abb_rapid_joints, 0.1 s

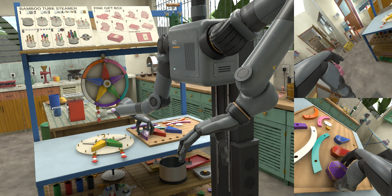R joints 5 10 69 69 -26 -106 135, 81 -601 855, 1 0 -100, -91 42 -1, 58, tips 17 9 123, 27 84 124, 6 83 124, -13 40 67. L joints 48 135 -97 134 -159 -17 -123, 300 368 1083, 18 -10 -98, -86 47 -20, 96, tips 17 13 122, 29 -106 123, 6 -107 125, -18 -107 121. Torso joints 852. Base. Camera 699 951 1381, -38 -91 -18, -92 40 -7
T_ROB_R: MoveAbsJ [5.0,9.8,69.4,68.6,-26.1,-106.2,135.4], vmax, fine, tool0;
T_ROB_R: g_MoveTo 57.9;
T_ROB_R: Set_thumb [17.0,9.1,123.3];
T_ROB_R: Set_index [26.9,83.7,124.5];
T_ROB_R: Set_middle [5.6,83.4,124.0];
T_ROB_R: Set_ring [-13.1,40.2,66.7];
T_ROB_L: MoveAbsJ [48.4,134.5,-97.1,134.2,-159.3,-17.5,-123.2], vmax, fine, tool0;
T_ROB_L: g_MoveTo 96.0;
T_ROB_L: Set_thumb [16.9,12.6,122.0];
T_ROB_L: Set_index [29.1,-106.0,123.5];
T_ROB_L: Set_middle [5.6,-106.9,124.6];
T_ROB_L: Set_ring [-18.0,-107.0,121.0];
Set_torso [851.6];
Set_base [0.0,0.0,0.0];

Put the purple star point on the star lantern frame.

T_ROB_R: MoveAbsJ [5.0,9.7,69.3,68.3,-26.1,-105.8,135.6], vmax, fine, tool0;
T_ROB_R: g_MoveTo 56.9;
T_ROB_R: Set_thumb [17.1,11.2,123.3];
T_ROB_R: Set_index [26.8,82.2,124.5];
T_ROB_R: Set_middle [5.6,82.5,124.0];
T_ROB_R: Set_ring [-13.3,40.1,65.9];
